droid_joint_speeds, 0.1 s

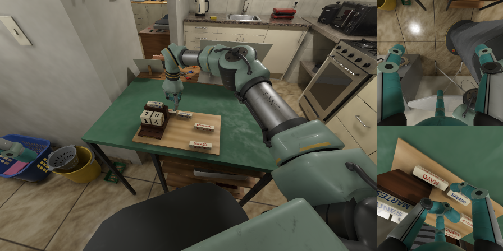R joints 99 13 -115 48 -91 89 -58, 664 -136 79, 4 8 -100, -47 -88 -9, 45, tips 0 27 101, 27 16 146, -28 16 147. L joints -11 132 47 125 -73 106 -67, 288 254 342, 0 0 -100, 0 -100 0, 142, tips 0 82 147, 71 -41 147, -71 -41 147. Torso joints 344. Base. Head -19 47. Camera 101 -25 528, 64 -23 -73, -33 -94 0

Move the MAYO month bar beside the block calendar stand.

[-0.17, -0.11, 0.01, -0.18, 0.00, -0.09, -0.01, 0.69, 0.000, 0.004, -0.023, 0.000, 0.000, 0.000, 0.000, 0.000, 0.000, 0.00, 0.00, 0.00, 0.00, 0.00, 0.00, 0.00, 0.00, 0.000, 0.000, 0.000, 0.000, 0.000, 0.000, 0.000, 0.000, 0.000, 0.000, 0.000, 0.000, 0.00, 0.00, 0.00]
